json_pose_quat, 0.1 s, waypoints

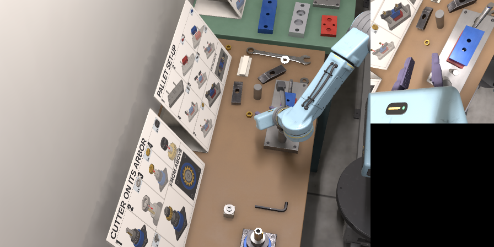R 508 217 120, 46 -65 -60, -82 -57 0, 38. Base. Camera 419 1350 1617, 19 -56 -81, -97 -22 -7
{"arm": {"position": [0.508, 0.217, 0.120], "rotation": [0.205, 0.794, -0.414, 0.396], "gripper": 0.038}, "base": [0.000, 0.000, 0.000]}

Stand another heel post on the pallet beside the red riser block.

{"arm": {"position": [0.512, 0.211, 0.123], "rotation": [0.226, 0.766, -0.471, 0.375]}, "base": [0.000, 0.001, 0.000]}
